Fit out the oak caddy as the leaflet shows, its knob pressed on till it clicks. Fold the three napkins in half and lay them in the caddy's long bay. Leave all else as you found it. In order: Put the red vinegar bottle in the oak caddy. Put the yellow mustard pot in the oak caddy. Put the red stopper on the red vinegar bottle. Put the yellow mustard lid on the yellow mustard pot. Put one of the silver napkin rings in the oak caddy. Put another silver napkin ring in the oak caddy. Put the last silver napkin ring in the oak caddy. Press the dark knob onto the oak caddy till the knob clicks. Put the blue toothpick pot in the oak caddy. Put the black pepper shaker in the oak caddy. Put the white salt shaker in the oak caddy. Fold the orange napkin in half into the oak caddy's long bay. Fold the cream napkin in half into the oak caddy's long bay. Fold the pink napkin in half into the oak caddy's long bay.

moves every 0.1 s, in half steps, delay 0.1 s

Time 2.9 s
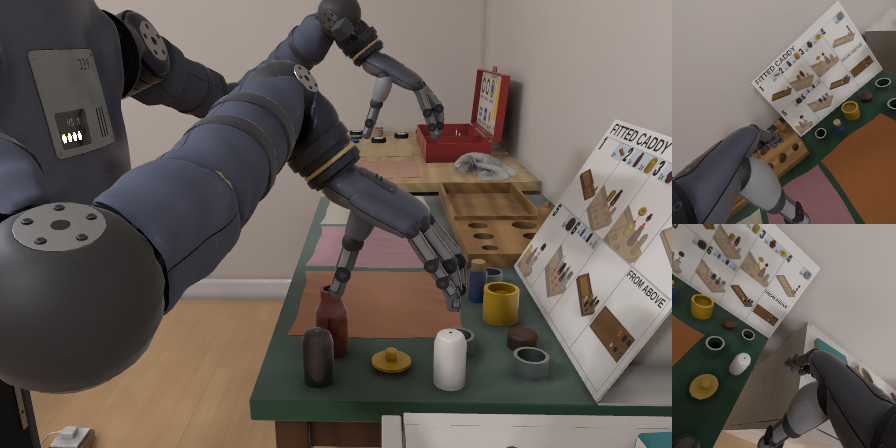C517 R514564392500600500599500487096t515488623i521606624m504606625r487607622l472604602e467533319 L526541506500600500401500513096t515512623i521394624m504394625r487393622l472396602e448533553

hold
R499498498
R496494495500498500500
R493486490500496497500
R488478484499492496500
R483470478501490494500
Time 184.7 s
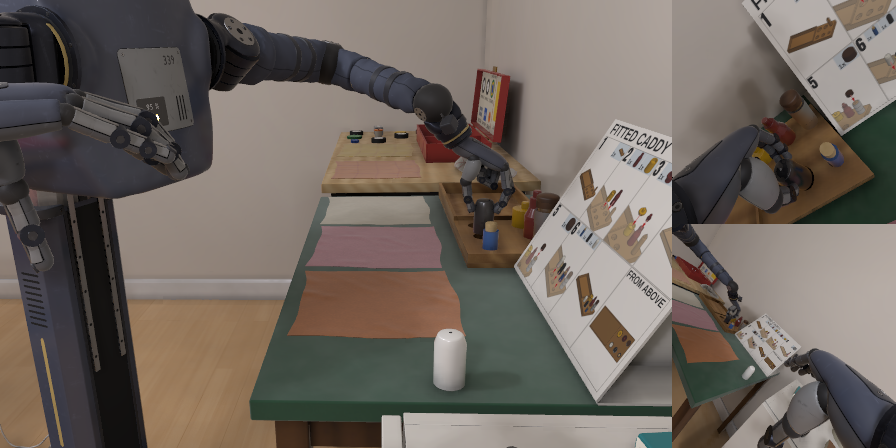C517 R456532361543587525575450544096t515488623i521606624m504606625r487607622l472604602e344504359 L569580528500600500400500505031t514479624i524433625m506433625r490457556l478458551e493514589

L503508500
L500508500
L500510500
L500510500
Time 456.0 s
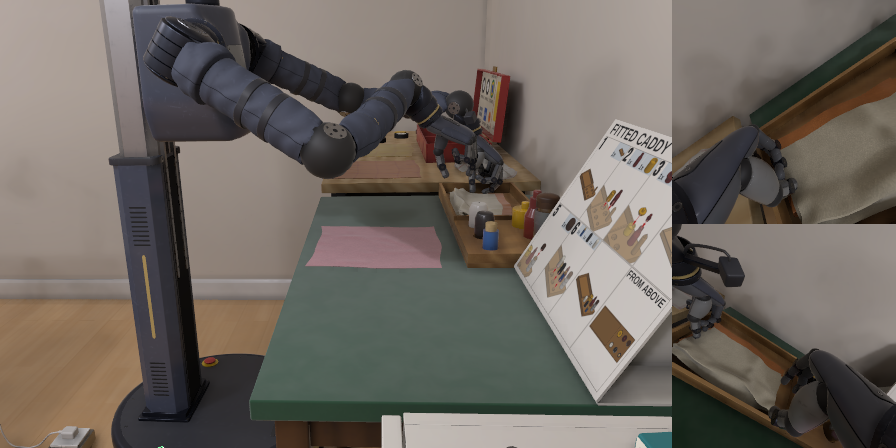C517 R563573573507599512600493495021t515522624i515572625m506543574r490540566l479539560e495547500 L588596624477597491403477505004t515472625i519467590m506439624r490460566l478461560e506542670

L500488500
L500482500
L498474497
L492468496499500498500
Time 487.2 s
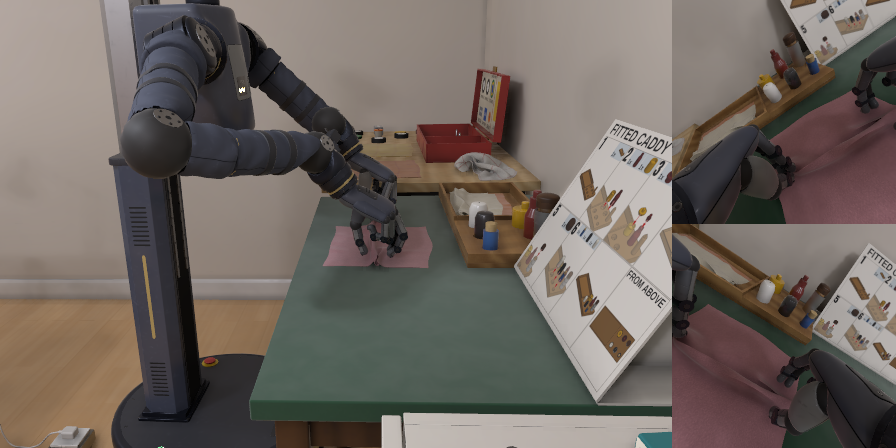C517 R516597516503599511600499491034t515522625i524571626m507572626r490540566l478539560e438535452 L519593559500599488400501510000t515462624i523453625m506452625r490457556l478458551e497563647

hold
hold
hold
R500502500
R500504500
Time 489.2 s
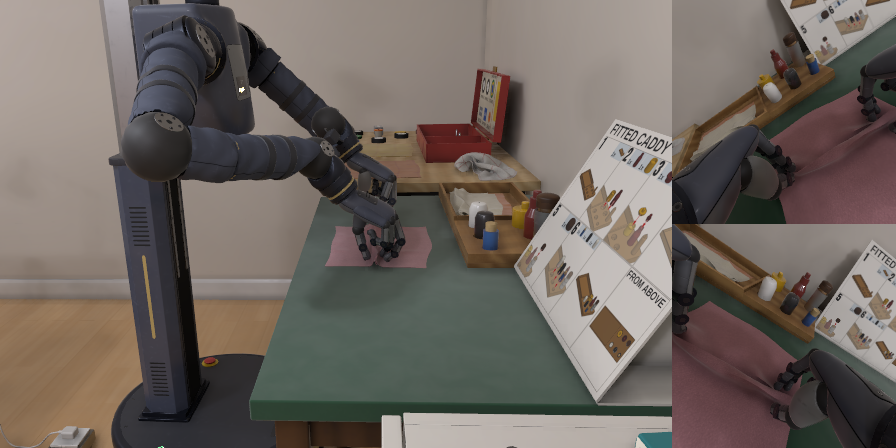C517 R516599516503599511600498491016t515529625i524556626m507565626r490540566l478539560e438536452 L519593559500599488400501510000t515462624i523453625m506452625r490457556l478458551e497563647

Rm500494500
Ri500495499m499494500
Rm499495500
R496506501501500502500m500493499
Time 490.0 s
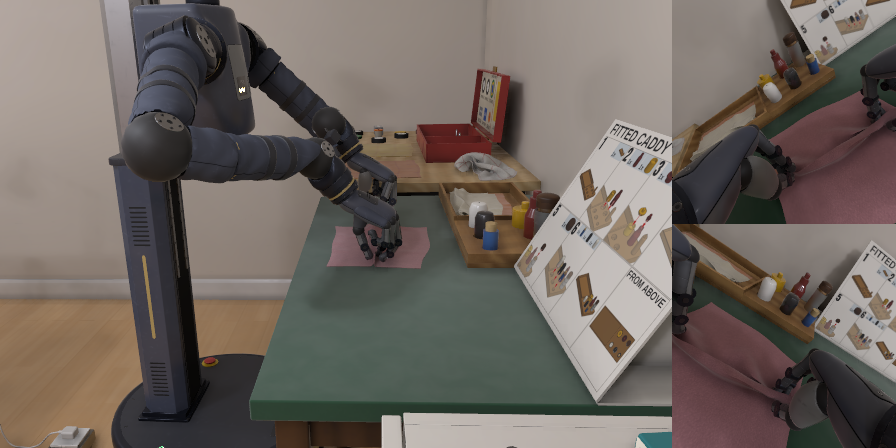C517 R517599516503599512600498491006t515530624i524547624m507555625r490540566l478539560e438536452 L519593559500599488400501510000t515462624i523453625m506452625r490457556l478458551e497563647

Ri500502501m500493499
hold
Rt501509498i499498499m500497497l501500499
R497506500t502517495i498493497m499495496r500500497l501500497
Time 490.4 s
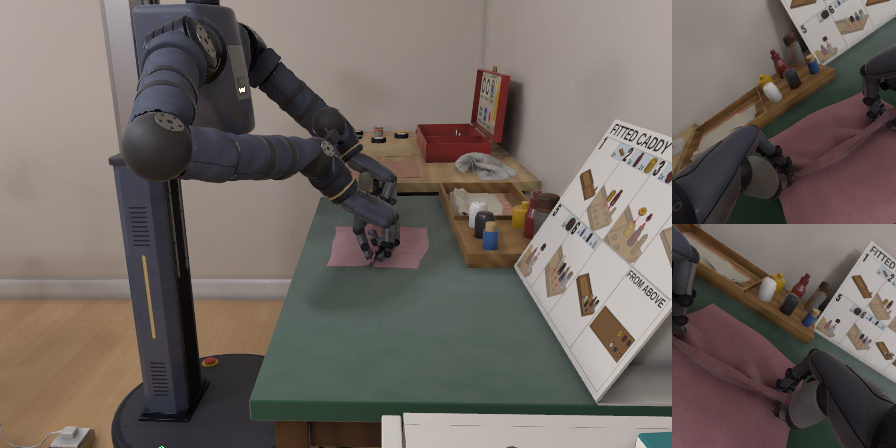C517 R517599516503599512600498491004t515530624i524549625m507550626r490540566l478539560e438536452 L519593559500599488400501510000t515462624i523453625m506452625r490457556l478458551e497563647

Rt502522493i497491496m499492495
R500504500r500500497l501500497
Rr500500497l501500497
R502506499
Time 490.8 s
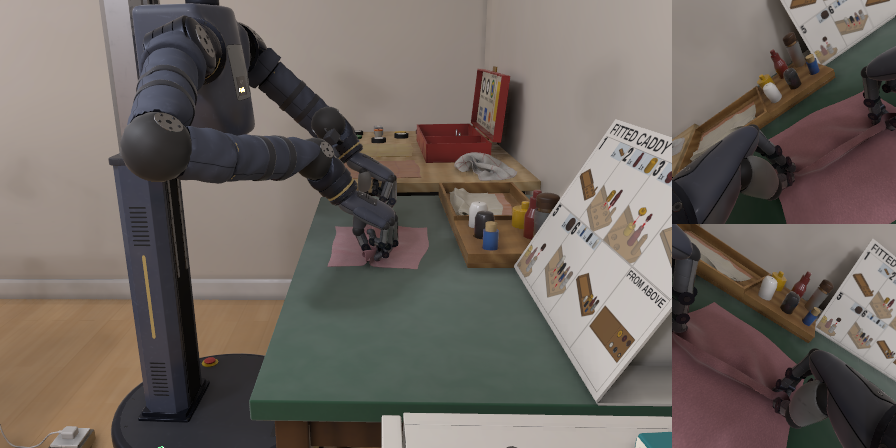C517 R516599516503599512600499491000t515535624i524547624m507548624r490540563l479539557e438536452 L519592559500599488400501510000t515462624i523453625m506452625r490457556l478458551e497563647

Rt502519493i497491496r500500497l500500498
Rr500501497l500500498
Rl500500498
Rr500501498l500501498
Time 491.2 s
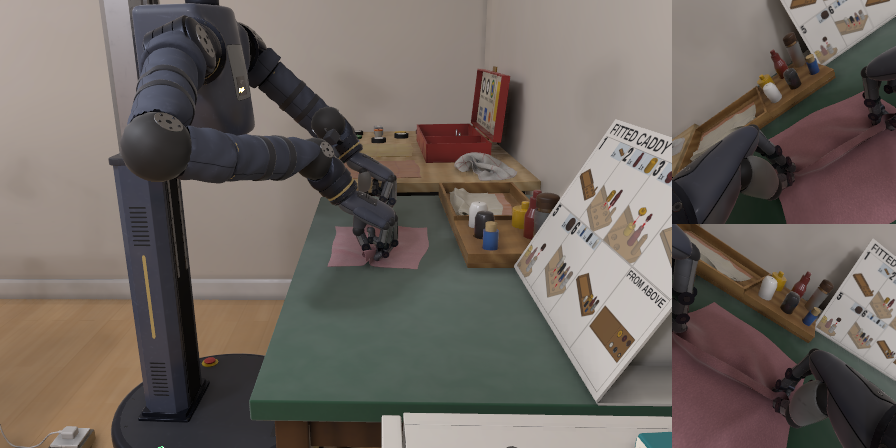C517 R516599516502599512600499491000t515535624i524546624m508548624r490540559l479539554e438536452 L519592559500599488400501510000t515462624i523453625m506452625r490457556l478458551e497563647

Rr500501498
Rl500501499
Rr500501499l500501499
Rr499501499
Rl500501499
Rr499501499
Rr500501499
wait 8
R502504499
R502500499 L502498499
R502496499 L502494499
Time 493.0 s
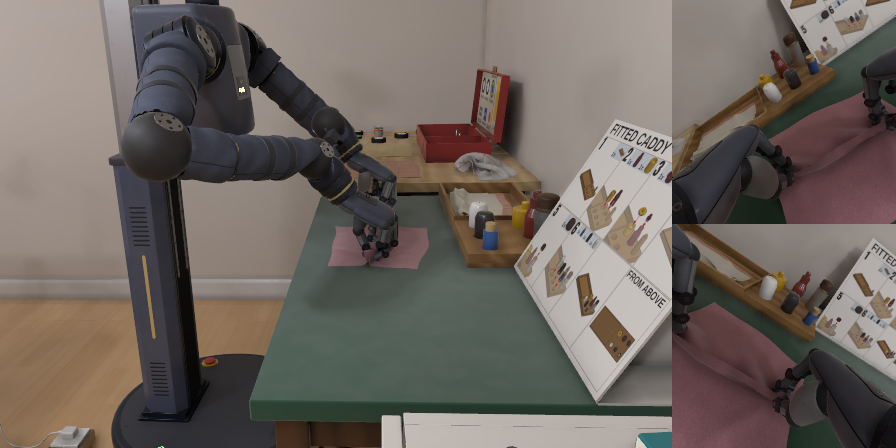C517 R516599516502599512600499491000t515535624i524546624m508548624r490543556l478542551e438536452 L519592559500599488400501510000t515462624i523453625m506452625r490457556l478458551e497563647

R501488502 L502490499
R501480502t502516494i497493497m498494497 L499488498
R498476501t501510497i498496498m498496499 L499486498
R498476501t501509498i498496499 L500486500
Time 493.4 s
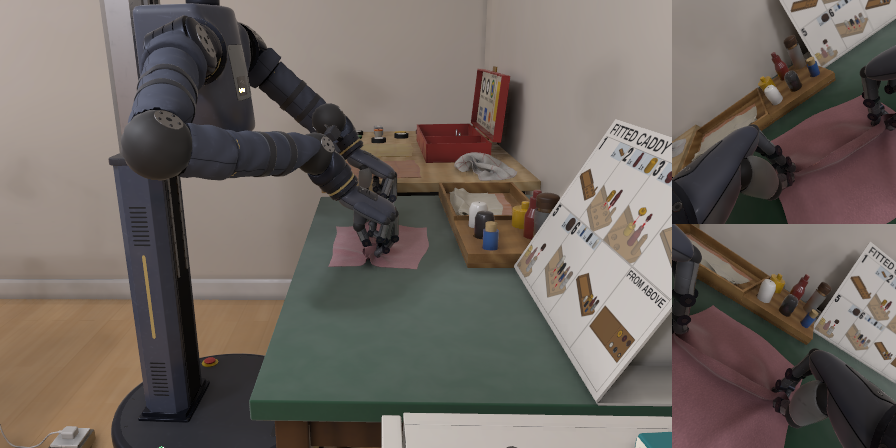C517 R516596516502599512600499491000t515535624i524546624m507548624r490543556l478542551e438535452 L519590559500599488400501510000t515462624i523453625m506452625r490457556l478458551e497562646

R501476502 L500484500
R501474502 L500484500
R500474503 L500484500
R500476503 L500484500
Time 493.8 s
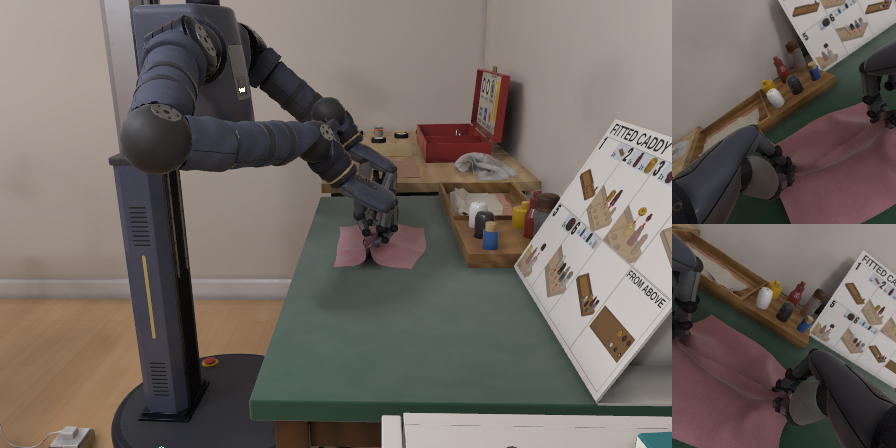C517 R516591516503599512600499491000t515535624i524547625m506548625r490543556l478542551e438533451 L519587559500599488400501509000t515462624i523453625m506452625r490457556l478458551e498562645

R500478503 L500484500
R500480500 L500488500
R500484500 L500492500
R500488500 L500494500
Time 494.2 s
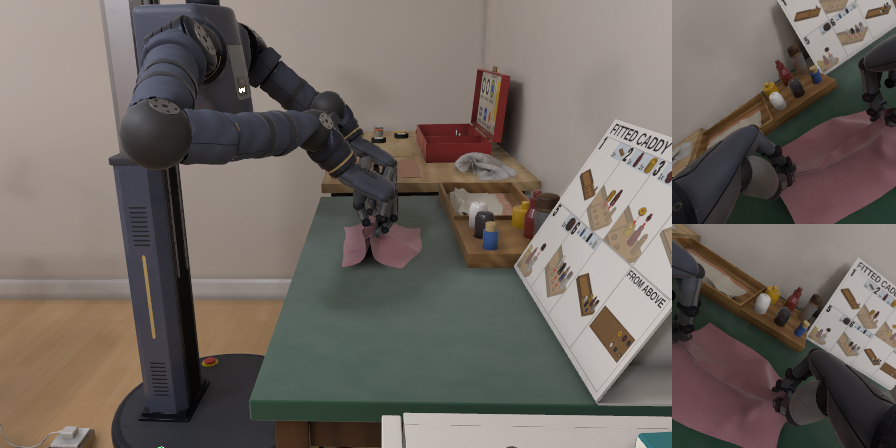C517 R516586517503599512600499491000t515535624i524547625m506548625r490543556l478542551e439531451 L519584559500599488400501510000t515462624i523453625m506452625r490457556l478458551e499561645

R501494502 L500496500
hold
hold
hold
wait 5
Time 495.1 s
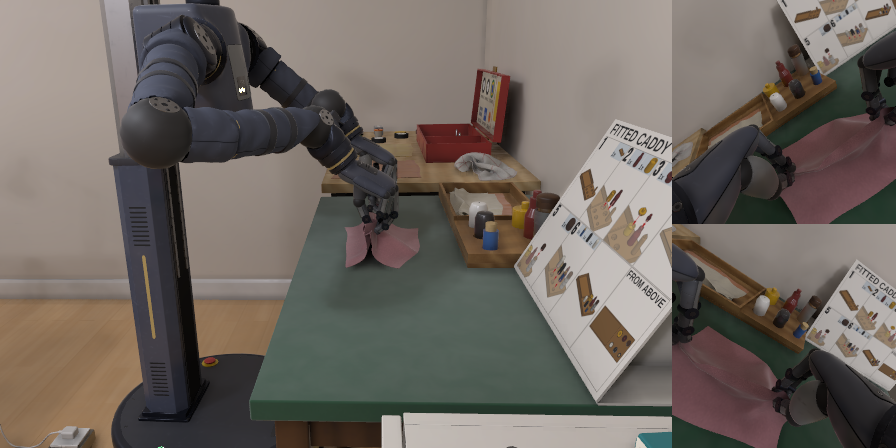C517 R516585517503599512600499491000t515535624i524547625m506548625r490543556l478542551e439531450 L519583559500599488400501510000t515462624i523453625m506452625r490457556l478458551e499561644

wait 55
R500496500 L500496500
R500492500 L500492500
R500488500 L499488498
R498482501 L500482500
R500476500500498497500 L500474500499498498500
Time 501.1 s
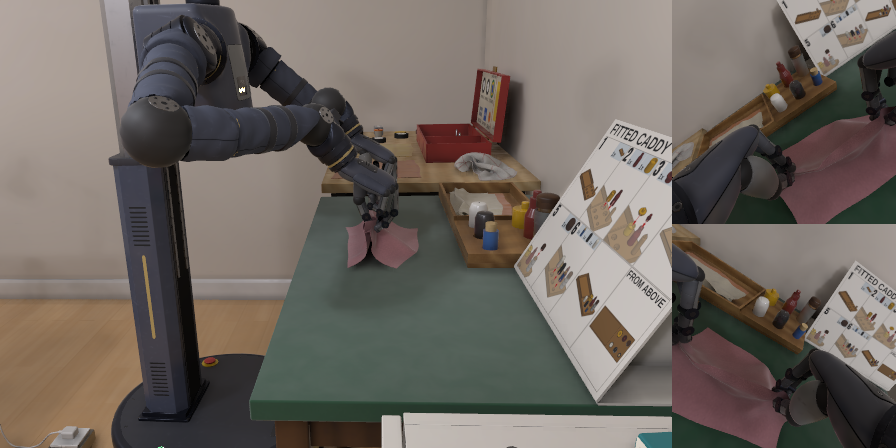C517 R516584517502599512600499491000t515535624i524547625m506548625r490543556l478542551e439530450 L519582559500599488400501510000t515462624i523453625m506452625r490457556l478458551e500560644

R500470500 L500468500
R502464503499498498500 L500462500500498497500e516482488
R503460508499498498500 L501456502e519476489
R509460518499498496500 L503452508500498497500e525466497
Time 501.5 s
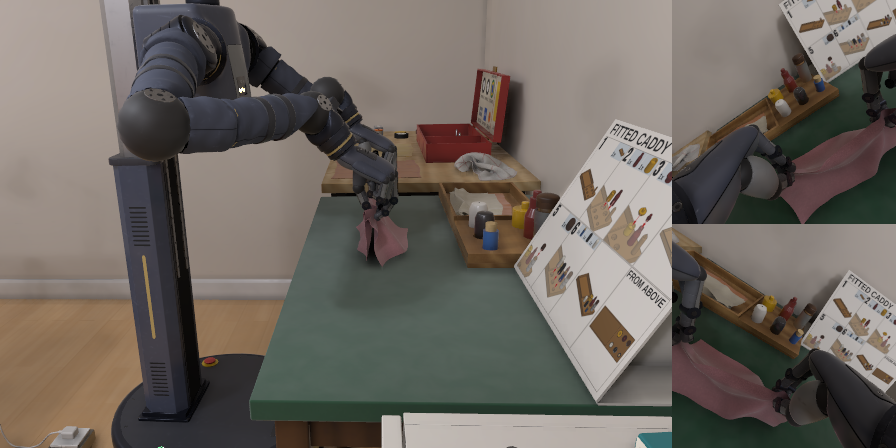C517 R516578517504599512600497492000t515535624i524547625m506548625r490543556l478542551e439528450 L519575559501599487400502508000t515462624i523453625m506452625r490457556l478458551e502558642

R511460529501498494500 L505448516e532454506
R515462541500498493500 L509450528500498497500e538442521
R520466547498498494500 L513454535501498494500e538436534
R523472551498498494500 L517460542500498493500e529440546
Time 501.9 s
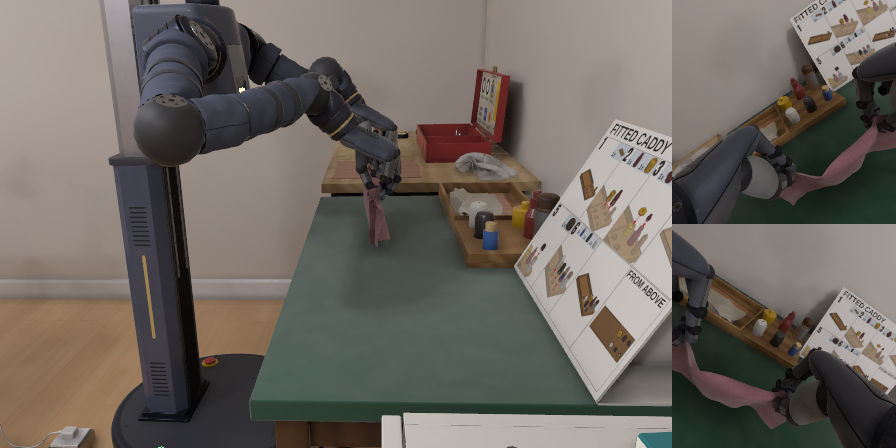C517 R519569523508599512600493494000t515535624i524547625m506548625r490543556l478542551e445531452 L520565562503599487400504507000t515462624i523453625m506452625r490457556l478458551e508548643

R524476549501498494500 L519466549500498493500e522444556
R527482550501498494500 L521472552501498494500e514448556
R531486549499500496500 L525476551499498496500e504464559
R534492549499500496500 L533484551499500496500
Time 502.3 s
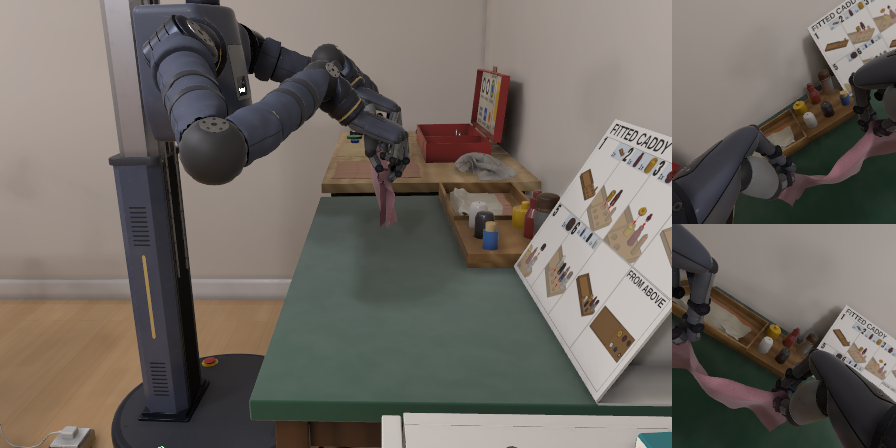C517 R524564533512599512599489495000t515535624i524547625m506548625r490543556l478542551e458540459 L524557572509599488401510505000t515462624i523453625m506452625r490457556l478458551e513536654

R537496550499500496500 L535490551499500496500
R537500550499500496500 L535494551
R536498548 L535498551500500497500
R536498548499500496500e548510544 L537500550499500496500
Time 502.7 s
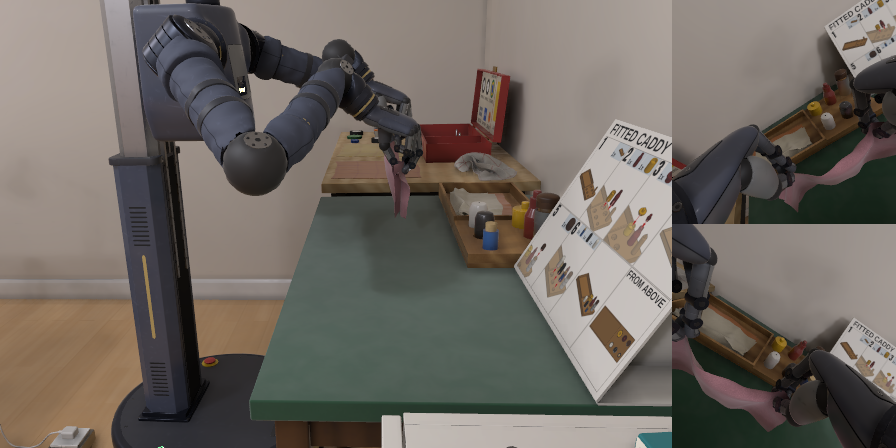C517 R532563544515598511599486495000t515535624i524547625m506548625r490543556l478542551e470546469 L531555583512598487401512505000t515462624i523453625m506452625r490457556l478458551e511533667

R536498548 L537500550499500496500
R536500548499500496500 L537498550499500496500
R536500548501500494500 L537498550499500496500
R536498548 L537498550499500496500
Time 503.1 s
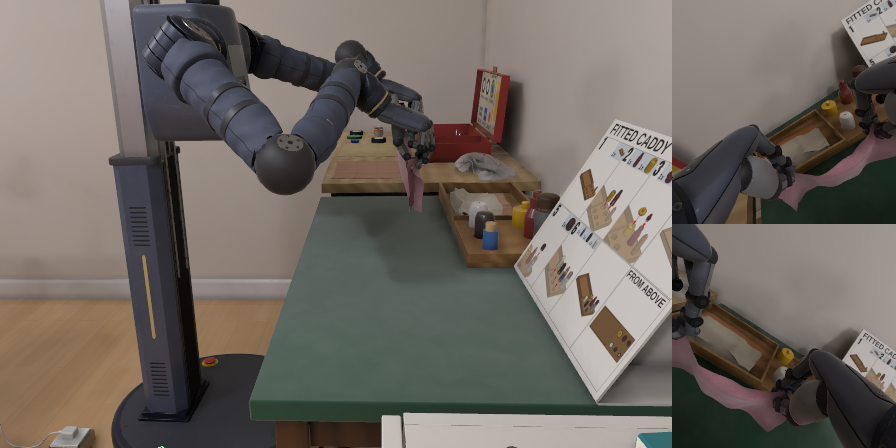C517 R540563555517598511599484495000t515535624i524547625m506548625r490543556l478542551e480548480 L540555593515598487401515505000t515463624i523453625m506452625r490457556l478458551e505532680

R536498548500500497500 L539498549501500494500
R538498544499500496500 L539500549
R540498540501500494500 L540500547499500496500
R543500535501500494500 L545498544499498496500
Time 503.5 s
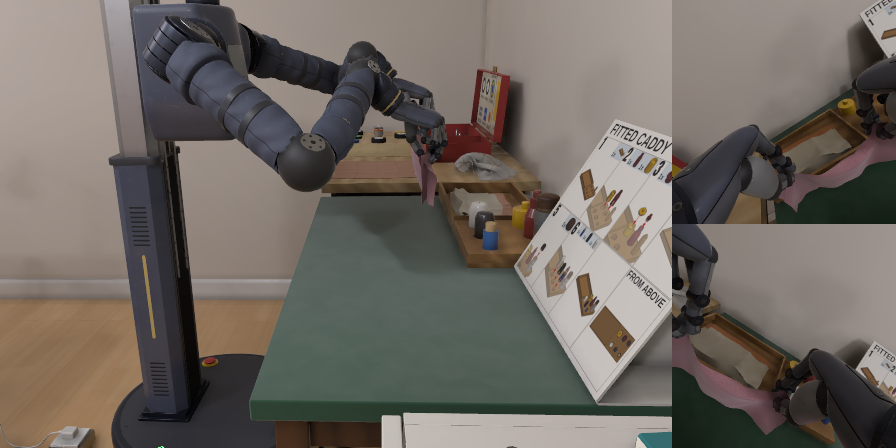C517 R548562565519597511598481495000t515535624i524547625m506548625r490543556l478542551e487549490 L548554604518598487402518505000t515463624i523453625m506452625r490457556l478458551e500530689

R550498530501500494500e525490531 L547498537499498496500
R555498521500500493500 L553500528501500494500
R558500514500500493500t501510497i498495498 L557500520500500493500
R559500509501500494500t501512497i498494498m500495498 L561500512500500493500
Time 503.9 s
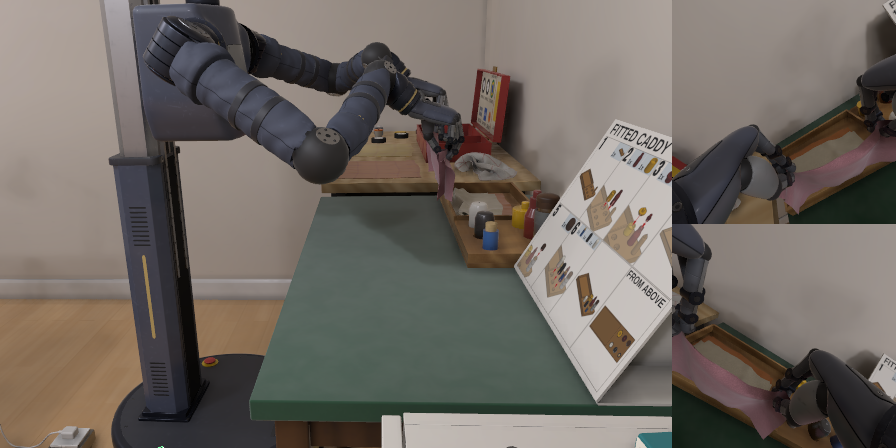C517 R559562571523597511597477495000t515535624i524547625m506548625r490543556l478542551e492548497 L558554612521597487402522505000t515463624i523453625m506452625r490457556l478458551e496529694

R559498506501500494500t502514495i497493497m500494497 L560500508500500493500
R560498503500500493500t502517494i497492496m499493496 L561498505500500493500t501489496
R558500502500500493500t502519493m498491495 L560498503498500494500t501487496i499505498m500504498
R558500502501500494500t503522492i497491496 L561500502498500494500t501489496i499504498m500503498
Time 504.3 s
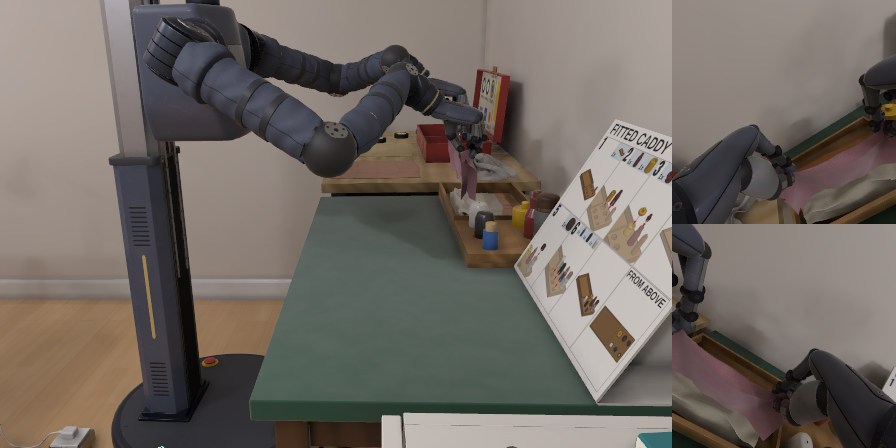C517 R572562573527596510596473495000t514535624i523546624m507547625r490543556l478542551e496546502 L572554614525596487404526505000t515463624i523453625m506452625r490457556l478458551e497530692

R558500502501500494500e516484518 L561502502500500493500t501487496i499505498m500504498
R559500499501500494500i496493497e516482518 L561502502t501485495i498506498m499505497
R559502499499500496500i496494497e515484521 L560502498499500496500t502482494i498507497m499506497
R558502497499500496500i496493497 L560502498499500496500t502480493i497508497m499507496e521496472
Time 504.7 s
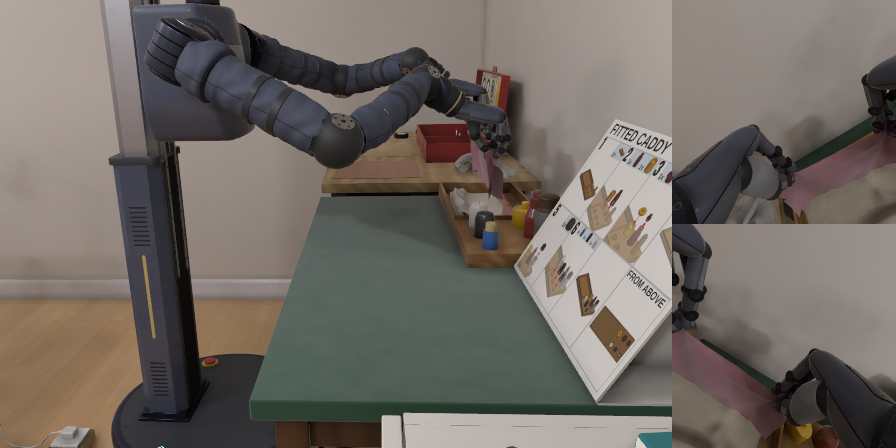C517 R585562573530595511595470495000t513536624i524545624m503546624r490543556l478542551e499543506 L585554615529595486405529505000t515463624i524453625m507452624r490457556l478458551e501530688

R558502497501500494500 L560502498501500494500t502479492i497509496m499508496e521494472
R559502496501500494500 L560502498501500494500i496510496e522494469
R559502496499500496500 L561502495498500494500t502479492m499509495
R556502496499500496500 L559502496498500494500
